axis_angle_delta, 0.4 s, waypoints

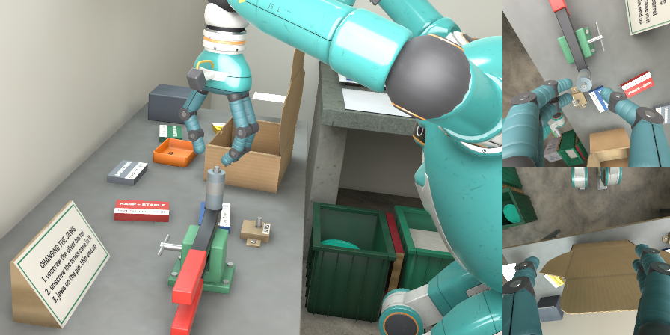R 364 -76 279, 0 0 -100, 0 100 0, 126, tips 0 -75 146, 12 74 147, -12 74 147. L 478 409 186, 0 0 -100, 96 -27 0, 38, tips 0 28 145, 12 -27 147, -12 -27 147. Base. Camera 261 1222 480, 18 -92 -35, -97 -23 10

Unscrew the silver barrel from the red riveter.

right position: 0.0 0.0 0.0
left position: -0.1 -0.2 -2.8; rotation: -0.02 -0.01 -1.00 4.5; gripper: 3.8; thumb: 0.0 0.0 0.1; index: 0.0 0.0 0.0; middle: 0.0 0.0 0.0
